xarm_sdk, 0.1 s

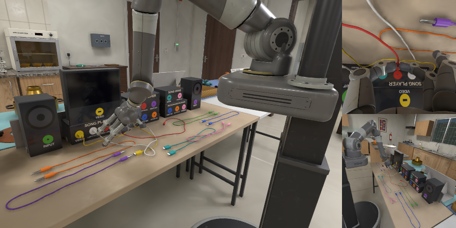R 607 122 56, 51 -3 -86, 15 99 5, 4, tips 0 -17 158, 30 95 176, 0 10 161, -30 95 177. Base. Camera -7 718 437, 47 -82 -32, -86 -51 4
arm.set_servo_cartesian([607.3, 122.2, 56.5, 176.5, 30.3, 169.6])
arm.set_gripper_position(21)
arm.move_thumb(0.0, -17.5, 157.9)
arm.move_index(30.3, 94.6, 176.0)
arm.move_middle(0.0, 9.6, 161.0)
arm.move_ring(-30.3, 95.0, 176.6)
base.move(0.0, 0.0, 0.0)

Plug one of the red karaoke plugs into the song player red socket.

arm.set_servo_cartesian([630.4, 129.5, 44.3, 176.6, 31.1, 166.6])
arm.set_gripper_position(0)
arm.move_thumb(0.0, 3.5, 142.6)
arm.move_middle(0.0, -23.3, 133.8)
